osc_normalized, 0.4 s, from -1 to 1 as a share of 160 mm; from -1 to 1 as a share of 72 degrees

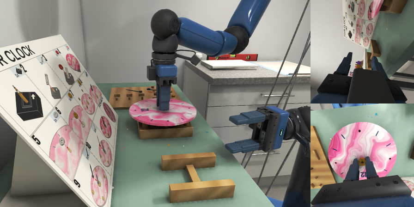R 514 79 923, 0 0 -100, -18 98 0, 22. L 368 263 921, 96 28 0, 0 0 -100, 60. Base. Camera 574 682 1157, -6 -93 -36, -100 6 1

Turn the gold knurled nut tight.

[0.000, 0.000, 0.000, 0.000, 0.000, -0.671, 0.99, 0.000, 0.000, 0.000, 0.000, 0.000, 0.000, -0.27, 0.000, 0.000, 0.000]
